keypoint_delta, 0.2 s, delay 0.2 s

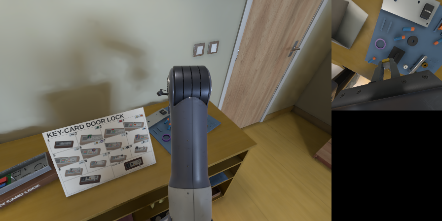R 45 574 628, 0 100 0, 20 0 98, 19. Base. Camera 734, 0 64 77, 100 0 0

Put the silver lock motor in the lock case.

R444456436508499516494499480 B500500500
